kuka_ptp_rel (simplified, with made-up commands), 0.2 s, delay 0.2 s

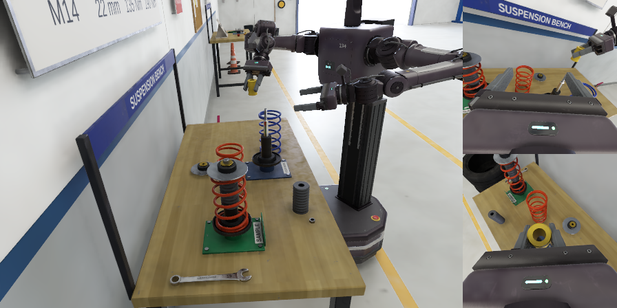R joints 94 40 -73 110 -72 -20 -53, 574 -44 379, 63 33 -70, 47 -88 0, 38. L joints 47 90 -52 114 -8 27 -89, 554 237 390, 61 -77 -18, -76 -63 15, 110. Torso joints 695. Base. Camera 1258 1022 730, -42 -78 -46, -86 50 -7

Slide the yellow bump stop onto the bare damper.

R: PTP_REL {A1 -0.95, A2 0.68, A3 -0.52, A4 0.53, A5 0.76, A6 -0.87, A7 -0.29}
R: GRIP(28.0)
L: PTP_REL {A1 -0.04, A2 0.08, A3 -0.04, A4 -0.02, A5 0.12, A6 0.09, A7 0.02}
